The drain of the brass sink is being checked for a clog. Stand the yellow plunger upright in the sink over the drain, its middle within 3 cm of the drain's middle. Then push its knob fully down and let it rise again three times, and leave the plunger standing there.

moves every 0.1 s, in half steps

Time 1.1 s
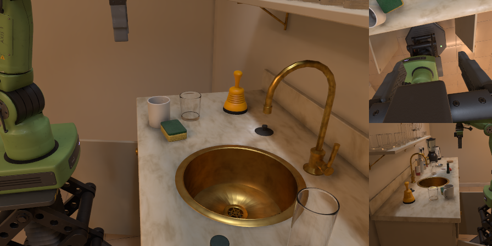C527 R462532417500600500517500401094e404500424

R499498499
R506504508501500499500
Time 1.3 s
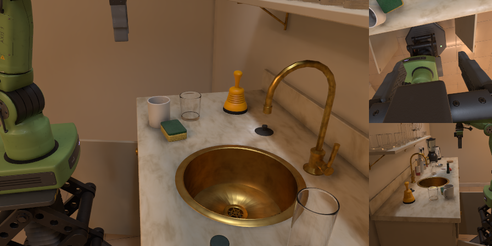C527 R463532417500600500517500401094e404500424

R518514525501498496500
R531526546503496491500
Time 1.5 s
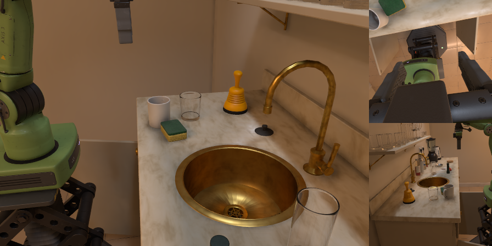C527 R465534420502600500518500402094e404500424

R543536559504494490500
R552542570504492487500
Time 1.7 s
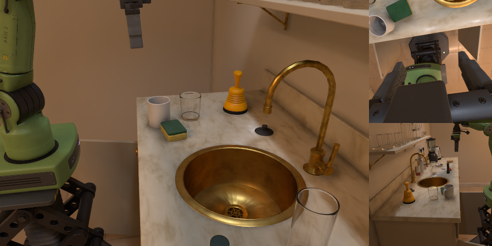C527 R470538427505600502520501402094e405500426

R556544574504492487500
R558546579504492487500
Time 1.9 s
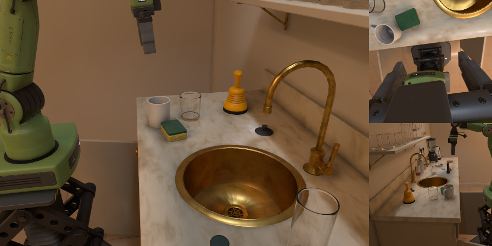C527 R476543435510599503523501403094e407500428

R558546579505492486500
R558546579505492486500
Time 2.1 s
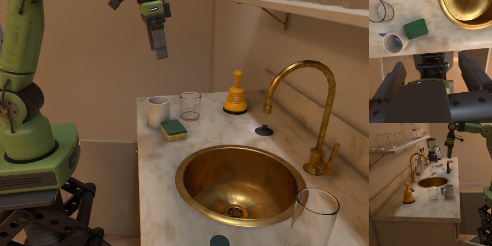C527 R483548443514599505526501403094e410501431

R556544577505492486500
R556546577505492486500
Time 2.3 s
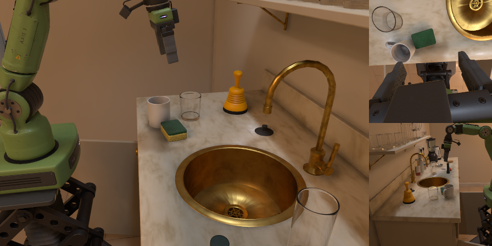C527 R489553452518598507528501404094e414503434

R558546576505492486500
R559546577505492486500
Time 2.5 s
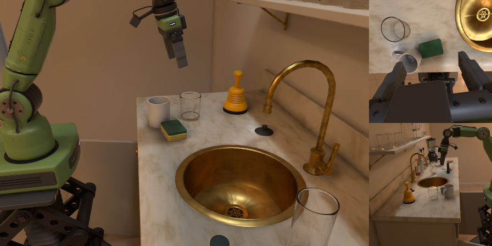C527 R495558460523597509531502405094e418505437

R559546577505494486500
R559544577504494487500
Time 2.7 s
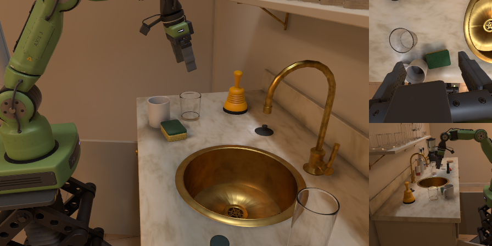C527 R501563468527596511533502406094e422508441

R558544579504492487500
R559544577505492486500
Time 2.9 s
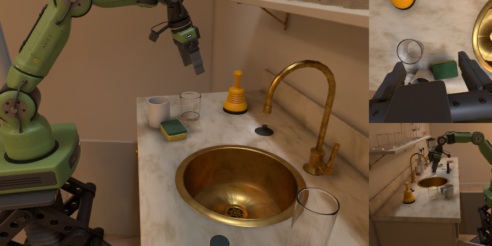C527 R507568476530594513536501407094e427512445

R558546576505492486500
R556544574505492486500
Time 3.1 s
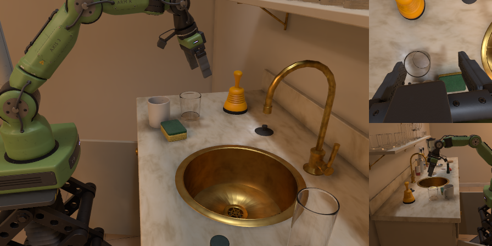C527 R513573484534593515539501408094e432516450

R553542572505492486500
R547536561504494487500
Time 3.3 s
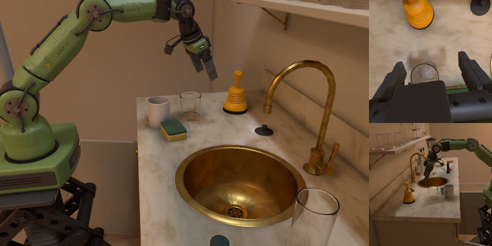C527 R519578492538591517541500409094e436522454

R540528548504496490500
R524516530
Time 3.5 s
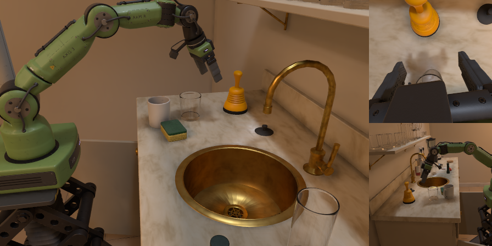C527 R523581497540590519542500409094e439527457

R510504512501498496500
hold
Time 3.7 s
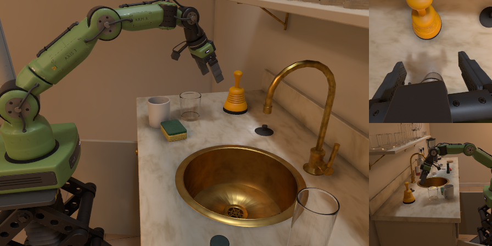C527 R524581498541589519543500410094e440529458

R498496496
hold
